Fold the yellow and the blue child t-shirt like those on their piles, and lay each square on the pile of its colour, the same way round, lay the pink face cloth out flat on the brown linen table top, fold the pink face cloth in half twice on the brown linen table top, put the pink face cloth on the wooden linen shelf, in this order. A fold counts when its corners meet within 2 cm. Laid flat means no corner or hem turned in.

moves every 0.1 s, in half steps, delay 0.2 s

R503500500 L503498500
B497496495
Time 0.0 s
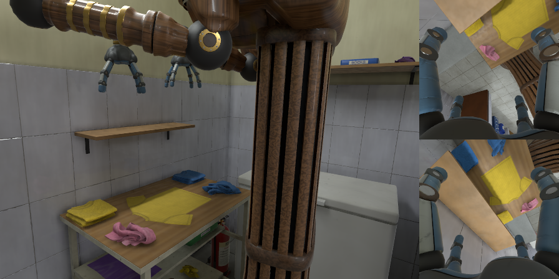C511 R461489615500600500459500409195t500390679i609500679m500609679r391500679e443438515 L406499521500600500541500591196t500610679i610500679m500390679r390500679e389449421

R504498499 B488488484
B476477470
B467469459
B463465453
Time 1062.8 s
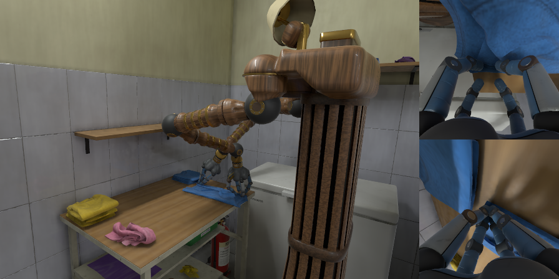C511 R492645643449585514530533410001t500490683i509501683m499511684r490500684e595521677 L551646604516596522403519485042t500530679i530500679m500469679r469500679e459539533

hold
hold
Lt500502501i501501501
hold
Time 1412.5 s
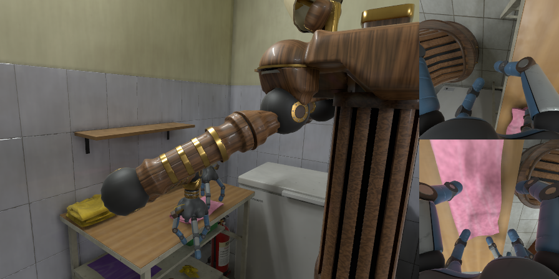C511 R500633541503600498516498401139t500420679i579500679m500579679r421500679e576549609 L485648479501600493402500478036t500528679i645500658m500473679r354500657e454560386

R532504454495500494500e490512490
R529506456495500494500e487510490 L503502500
R523508464495500494500
R516508469496500495500 L503500500
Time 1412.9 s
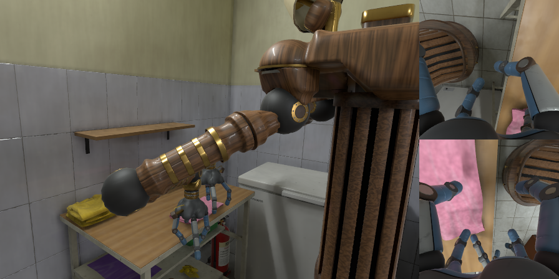C511 R507634531507600495516494401139t500420679i579500679m500579679r421500679e575552607 L485649479501600493402500478036t500528679i645500658m500473679r354500657e454560386

R507506474496500495500 L503500500
R500508477496500495500 L503502500
R495512484496500495500
R493516488498500497500
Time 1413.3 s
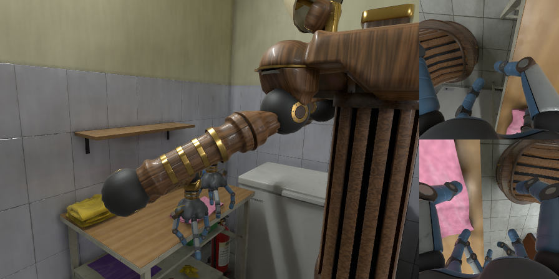C511 R510636524511599493516491402139t500420679i579500679m500579679r421500679e572555605 L486649479501600493402500478036t500528679i645500658m500473679r354500657e454560386

R493518488498500497500 L503500500
R493518488498500497500
R497512492
hold
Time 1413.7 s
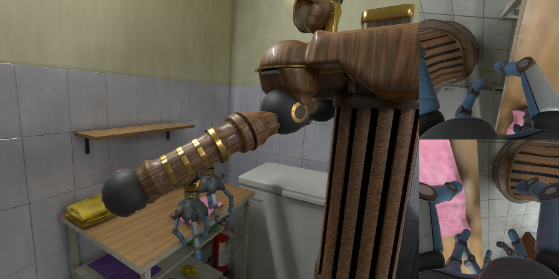C511 R508640521514599491515489402139t500420679i579500679m500579679r421500679e569558602 L486650479501600493402500478036t500528679i645500658m500473679r354500657e454560386

hold
hold
hold
R501498502
R502498503 L503500500
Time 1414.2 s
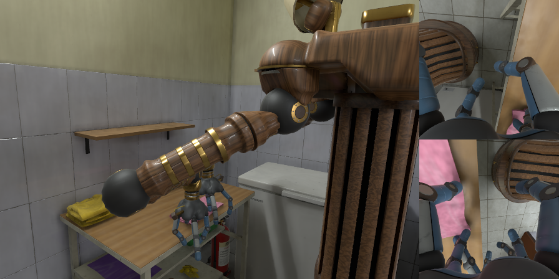C511 R507641520514598490515488402139t500420679i579500679m500579679r421500679e569558601 L486650479501600493402500478036t500528679i645500658m500473679r354500657e454560386

hold
hold
L503498500
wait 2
R503500500 L503498500499502498500
R502502499 L503500500
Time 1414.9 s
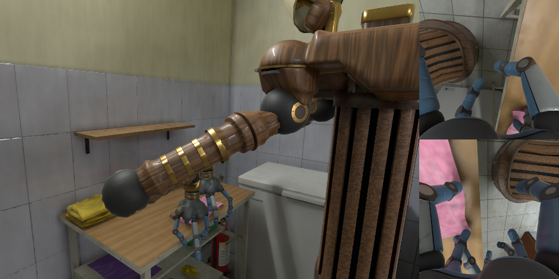C511 R507641521514598490515488402139t500420679i579500679m500579679r421500679e569558602 L486650479501600493402500478036t500528679i645500658m500473679r354500657e454561386

R502506499 L501500502500500500500
R502506499 L503500500
R503506500 L503500500
R503506500
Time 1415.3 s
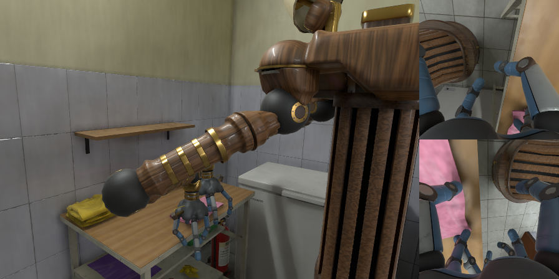C511 R507642521514598490515488402139t500420679i579500679m500579679r421500679e569559601 L486650479502600493402500479036t500528679i645500658m500473679r354500657e454561387

R502506499498500501500 L503500500
R502506499 L503502500
R503506500
R503506500
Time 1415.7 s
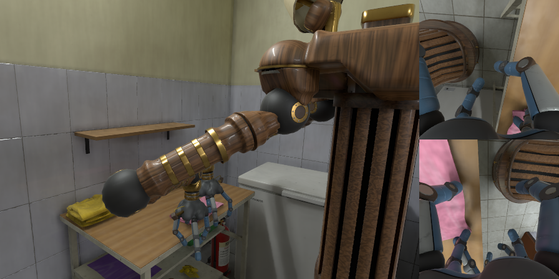C511 R507644521514598490516488402139t500420679i579500679m500579679r421500679e570560601 L486650479502600493402500479036t500528679i645500658m500473679r354500657e454561387

R502506499
R502504499
hold
R503502500
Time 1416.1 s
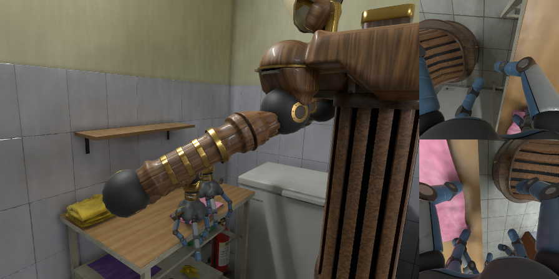C511 R507645520514599490516488402140t500420679i579500679m500579679r421500679e570560601 L486650479502600493402500479036t500528679i645500658m500473679r354500657e454561387

L501500502
hold
Rr499500500 L502500499
Rr499500501
R501502502t500501499
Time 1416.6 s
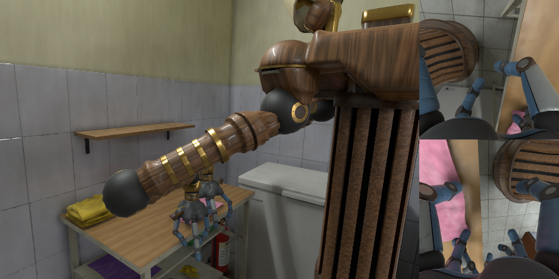C511 R507645520514599490516488402140t500420679i579500679m500579679r421500679e570560601 L486651479502600493402500479036t500528679i645500658m500473679r354500657e454561387

R500502503 L502500499
R498502504r498499500 L500502497r501500501
R498502504
R498502504 L500500497
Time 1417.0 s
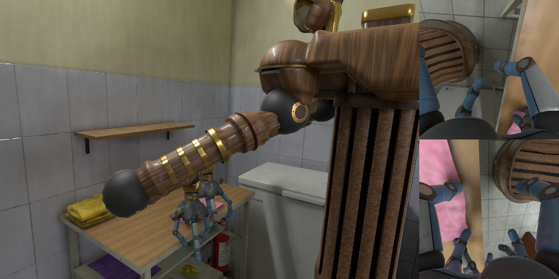C511 R507645521513599490516488402138t500421678i579500679m500579679r421501679e570560601 L486651479502600493402500479036t500528679i645500658m500473679r354500657e454561386

R498502504t500499501
R497502505
Rr497498500
R498502504
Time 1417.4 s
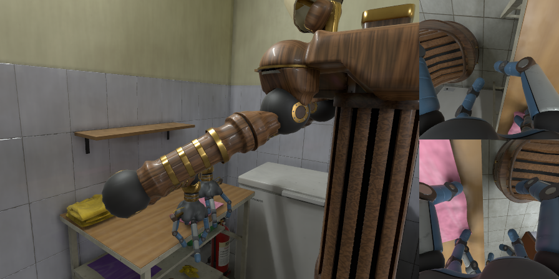C511 R506645522513599490516488402138t500421679i579500679m500579679r421501679e570560601 L485651479502600493402500479036t500528679i645500658m500473679r354500657e454561386

R498502504t500498500
R499502506r498498500
R499502506
R498502504t500498500r498497500
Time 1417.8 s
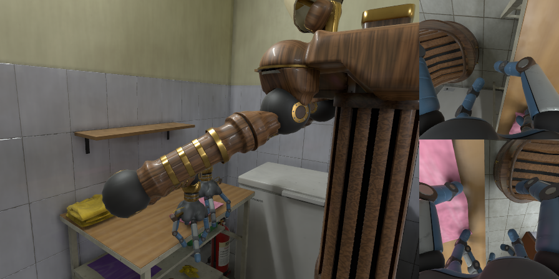C511 R505645522513599490516488402138t500421679i579500679m500579679r420501679e570560601 L485651479502600493402500479036t500528679i645500658m500473679r354500657e454561386

hold
Rt500498500
hold
Lr501499501
R503502500 L501498502
R508504497 L500494500
R511504494 L500488497r501500501
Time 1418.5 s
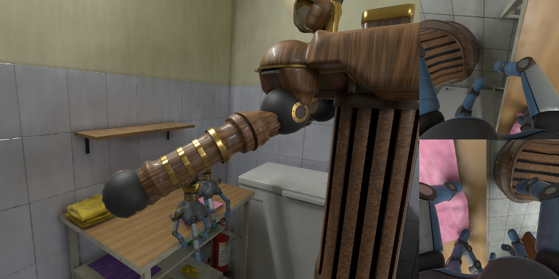C511 R505645523513599490516488402139t500420679i579500679m500579679r420500679e570560601 L485651479502600493402500479036t500528679i645500658m500473679r354500657e454561386

R512504493r500499500 L500486497
R511504491r501501500 L502486499r499501500
R511504491r502502501 L502486499
R511504494t500501501r502502501e496498498 L502486499
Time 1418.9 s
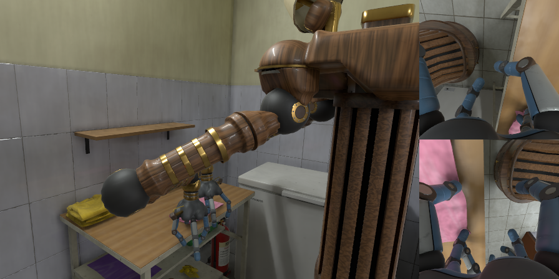C511 R506645521513599490516488402141t500418679i579500679m500579679r418497678e570561601 L485649478502600493402500479036t500528679i645500658m500473679r355499658e454559385

R509502495t500502501r502502501 L500488497
R510492497r503502501 L502490499
R510474500t500502500r503502500
R507464505499502498500
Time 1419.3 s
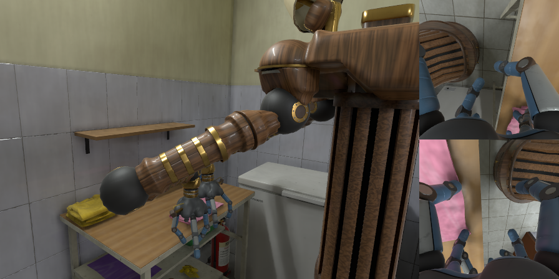C511 R507645520513599490516488402141t500419679i579500679m500579679r418499679e570560601 L485646478502600493402500479036t500528679i645500658m500473679r355500658e454558385

R507466512501508502500
R510470523502516503500r499500500
R513474533504520505500
R515478542505524506500
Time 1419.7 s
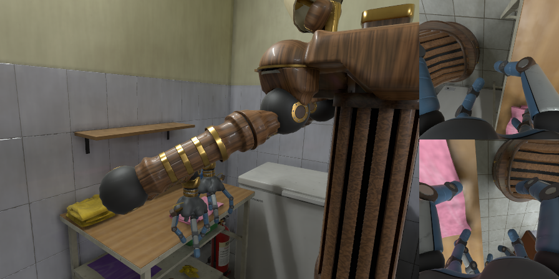C511 R509638522512599490511489401139t500420679i579500679m500579679r421500679e573557604 L485646478502600493402500479036t500528679i645500658m500473679r355500659e453558385

R515482552506526508500
R516486556508526507500e550488527
R516490556508526507500e550490524
R517494553506526508500e551496519 L500500500
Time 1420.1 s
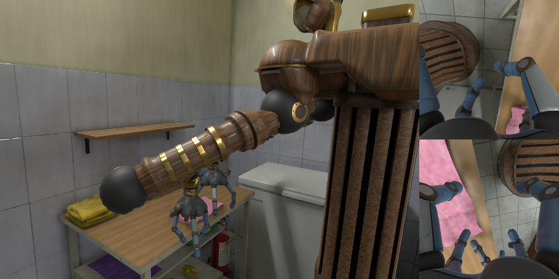C511 R511634532505600493493493400139t500420679i579500679m500579679r420500679e584555610 L485646478502600493402500479036t500528679i645500658m500473679r355500659e453558385

R516496549506528508500e548500516
R513500546508528507500
R514500543508526507500
R514502540506524508500
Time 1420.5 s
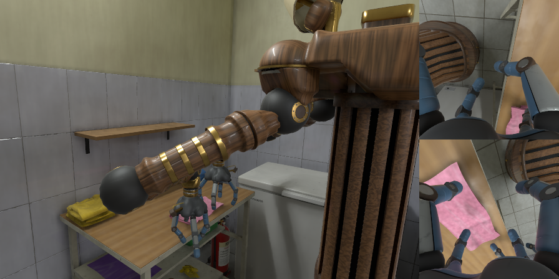C511 R514633544498600497472497404139t500420679i579500679m500579679r420500679e595555614 L485646478502600493402500479036t500528679i645500658m500473679r355500659e453558385

R513504536506524508500
R513504533507524505500
R511504530507522505500
R508504527505518506500
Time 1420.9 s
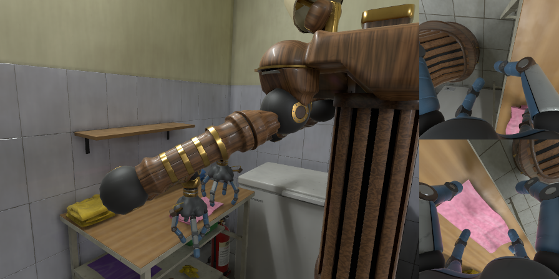C511 R516633553493600503454499411139t500420679i579500679m500579679r420500679e604557615 L485646478502600493402500479036t500528679i645500658m500473679r355500659e453558385

R507504522504516505500
R507504515502510503500
R505502506501504502500
hold
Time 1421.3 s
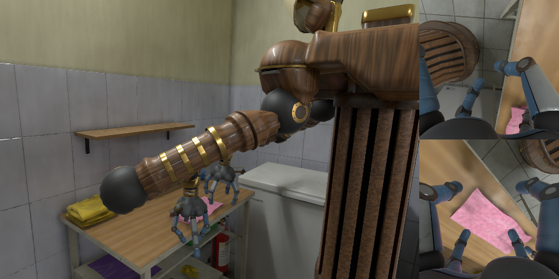C511 R517635559490599507443500418139t500420679i579500679m500579679r420500679e609558615 L485646478502600493402500479036t500528679i645500658m500473679r355500659e453558385

hold
hold
Rt500498500i504500500m500502501r496500500
Rt500491502i515500500m500509502r479500499
Rt500484502i541500494m500520502r462500495
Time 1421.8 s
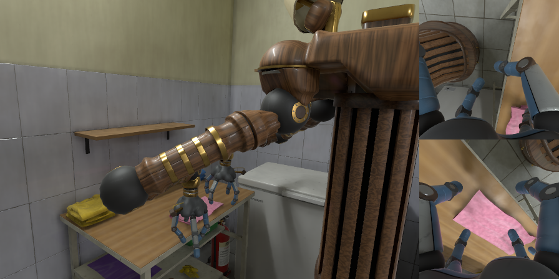C511 R518635559489599507442500419140t500420679i580500679m500580679r420500679e609558615 L485646478502600493402500479036t500528679i645500658m500473679r355500659e453558385

Rt500477500i557500483m500524500r447500484
Rt500478498i549500479m500521498r455500480
Rt500487498r471500484
Rt500494499i511500491
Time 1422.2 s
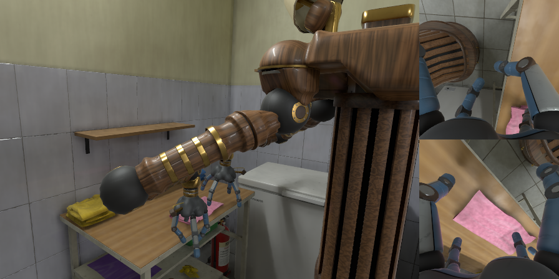C511 R518635559489599507442500419188t500396680i635500666m500604680r368500667e609558615 L485646478502600493402500479036t500528679i645500658m500473679r355500659e453558385

Rr495500496
hold
Ri499500501r501500500
Ri490500508r509500507
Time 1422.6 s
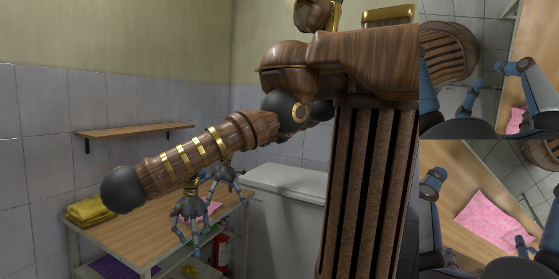C511 R518635559489599507442500419195t500390679i646500657m500609679r355500658e609558615 L485646478502600493402500479036t500528679i645500658m500473679r355500659e453558385

Ri477500516r522500515
Ri469500518r530500518
Ri473500514r527500514
hold
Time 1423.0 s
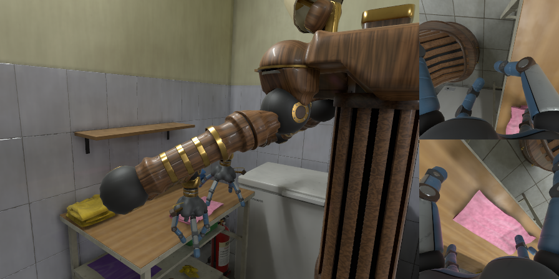C511 R518635559489599507442500419195t500390679i626500671m500609679r374500671e609558615 L485646478502600493402500479036t500528679i645500658m500473679r355500659e453558385

hold
hold
hold
R503498500501498502500t500506499i493500500m500494500r507500500 L501494502502498499500t500498499m500502499
Rt500511499i488500500m500488500r512500500 L502490506502496499500t500495497i496500503m500507497r501500501
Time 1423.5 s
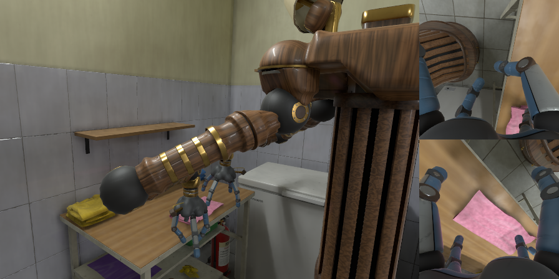C511 R518635559489599507442500419195t500390679i610500679m500609679r390500678e609558615 L485646478502600493402500479036t500528679i645500658m500473679r355500659e453558385

R504496502500498503500t500511500i488500500m500488500r512500500 L502486509501494502500t500498499i501500500m500501499r499500499
R505496503501496504500t500509500i488500500m500489500r512500500 L502486509501494502500t500497499i498500502m500504499r501500500
R505498503501496504500t500506500i488500500m500488500r512500500 L502486509503494500500t500495498i494500505m500506497r505500504
R504498502500496503500t500506500i488500500m500488500r512500500 L500486510503492500500m500508496r508500507
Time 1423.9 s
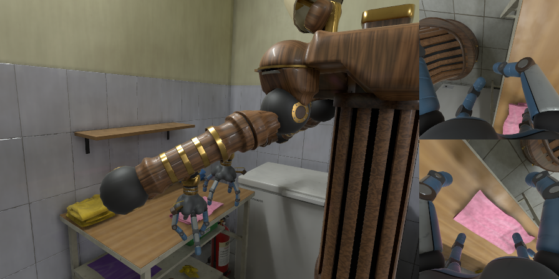C511 R518634560487599508444499417174t500402679i596500679m500596679r404500679e612558616 L485644480502600494403500475029t500524677i645500659m500476677r356500660e453558386

R504496502500496503500t500506500i488500500m500488500r512500500 L500486510501492502500t500504502i503500497m500496502r497500497
R505496503501496504500t500507500i488500500m500488500r512500500 L502486512501492502500t500506503m500493504r494500495
R505496503501494504500t500508500i488500500m500488500r512500500 L503488513503490500500r493500494
R505496503499494506500t500509500i488500500m500488500r512500500 L503492513503490500500r494500495
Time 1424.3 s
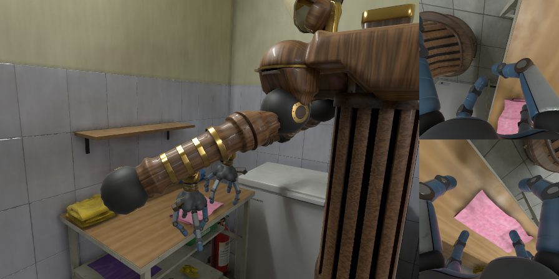C511 R519634561485599507446498416151t500411679i582500679m500582679r418500679e614557616 L485641482502600496405500469028t500525678i643500660m500477677r360500662e453559387

R505496503499496506500t500509500i488500500m500488500r512500500 L503494513501492502500
R507496505501496504500t500509500i488500500m500488500r512500500 L504494515501492502500
R505496503501494504500t500510500i488500500m500488500r512500500 L504494518503490500500
R505496503499494506500t500510500i488500500m500488500r512500500 L504496518504488502500
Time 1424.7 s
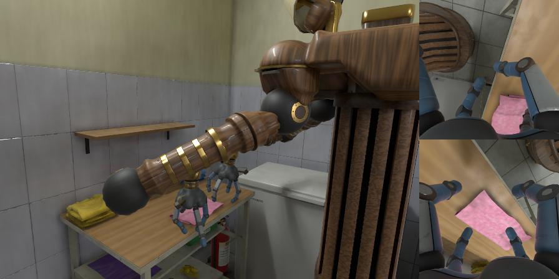C511 R520633562481598507450496413126t500422679i567500679m500567679r433500679e618556617 L485639486501600497407500462033t500526679i646500657m500474679r354500657e454561389

R507496505499494506500t500511500i488500500m500488500r512500500 L504496518502488503500
R507496505501494504500t500512500i488500500m500488500r512500500 L505494519502490503500
R507496505501494504500t500512500i488500500m500488500r512500500 L505494519503490500500
R507496505499494506500t500512500i488500500m500488500r512500500 L505496519503488500500
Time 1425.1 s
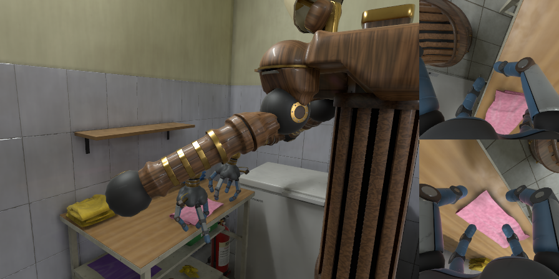C511 R520633563477597506454494411099t500435679i553500679m500553679r447500679e623555617 L485638490500600499411500454033t500526679i646500657m500474679r354500657e454563392

R507496505499494506500t500512500i488500500m500488500r512500500 L505498519502488503500
R507494505499494506500t500512500i488500500m500487500r512500500 L506496521502488503500
R505494503499494506500t500512500i488500500m500487500r512500500 L506496521503488500500
R505496503501494504500t500512500i487500500m500488500r512500500 L506496521503488500500
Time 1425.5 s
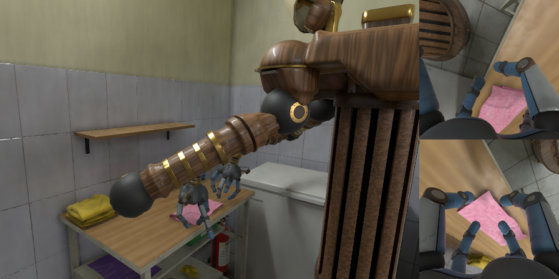C511 R521632565473596504459492409069t500450679i540500679m500539679r461500679e628554618 L486638495499600501416500446033t500526679i646500657m500474679r354500657e455566396

R507496505499494506500t500513500i494500500m500494500r505500500 L506498521502488503500
R507496505501494507500t500513500i494500500m500495500r506500500 L506498521502490503500
R507496505501494507500t500506500i498500499m500497499r502500499 L506496521504490502500
R507496505501492504500t500502498i492500497m500492497r509500497 L506496521504488502500
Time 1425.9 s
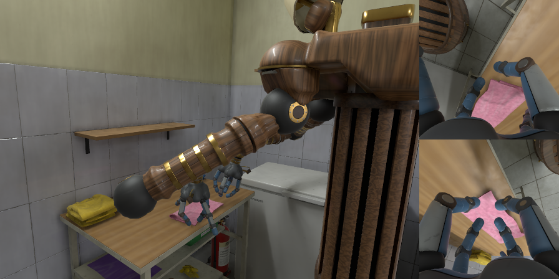C511 R522631566468595503464491407043t500466679i529500679m500529679r470500679e633553618 L487637500498600502421500439033t500526679i646500657m500474679r354500657e455569400

R507494505499492506500t500503500i499500500m500499500r502500500 L506498521501488502500
R505494503499494506500t500502500i499500500m500499500r501500500 L505500519501488502500
R507496505499494506500t500505499i496500498m500496498r503500498 L505498519504488502500
R507496505501494504500t500501500i501500500m500502500r498500500 L504498518504488502500
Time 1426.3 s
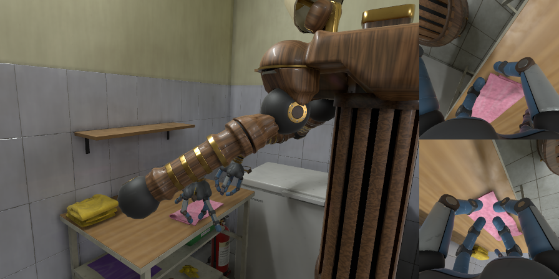C511 R523630567464593501469489405035t500470679i525500678m500525678r475500678e638551618 L488637505497600503427500432033t500526679i646500657m500474679r354500657e456571404

R505496503501494507500t500501500i499500500m500499500r501500500 L504498518502488503500
R505496503501494507500t500503499i496500499m500497499r504500499 L504500518502488503500
R507496505501494504500t500507497i491500496m500491496r510500496 L505500519502490503500
R505494503501494504500t500501500i503500501m500503501r497500501 L503502520502490503500
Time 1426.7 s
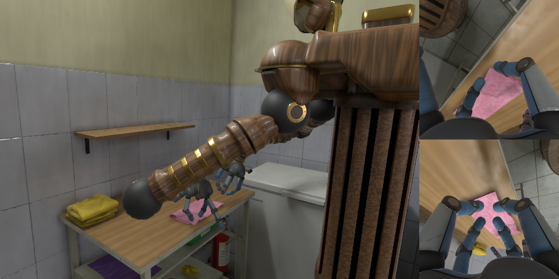C511 R524630568460592500474488404032t500472678i524500678m500524678r476500678e643550617 L489637509494600505434500425033t500526679i646500657m500474679r354500657e458574408

R505496503499494506500t500498502 L503502520501490502500
R505496503499494506500 L504502518501490502500
R505496503499494506500 L504502518502490503500
R504496502501494504500 L502504516502490503500
